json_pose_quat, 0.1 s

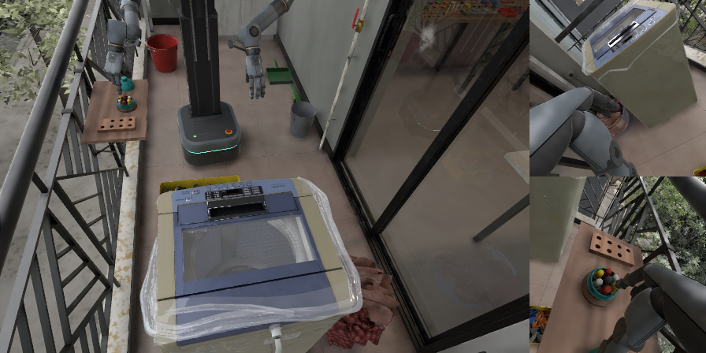R 420 -426 896, -10 6 -99, 86 -50 -12, 70, tips 16 -13 122, 29 102 125, 6 44 75, -13 40 66. L 620 116 946, 0 0 -100, -100 0 0, 96, tips 17 13 122, 29 -106 123, 6 -107 125, -18 -107 121. Base. Camera 1742 -236 1770, -58 25 -77, 29 95 9
{"right": {"position": [0.420, -0.426, 0.896], "rotation": [0.053, -0.866, -0.496, 0.027], "gripper": 0.070, "thumb": [0.016, -0.013, 0.122], "index": [0.029, 0.102, 0.125], "middle": [0.006, 0.044, 0.075], "ring": [-0.013, 0.040, 0.066]}, "left": {"position": [0.620, 0.116, 0.946], "rotation": [0.000, -0.707, 0.707, 0.000], "gripper": 0.096, "thumb": [0.017, 0.013, 0.122], "index": [0.029, -0.106, 0.123], "middle": [0.006, -0.107, 0.125], "ring": [-0.018, -0.107, 0.121]}, "base": [0.000, 0.000, 0.000]}

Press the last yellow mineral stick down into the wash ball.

{"right": {"position": [0.419, -0.426, 0.884], "rotation": [0.053, -0.866, -0.496, 0.028], "thumb": [0.017, -0.013, 0.122], "index": [0.029, 0.106, 0.123]}, "base": [0.000, 0.000, -0.001]}
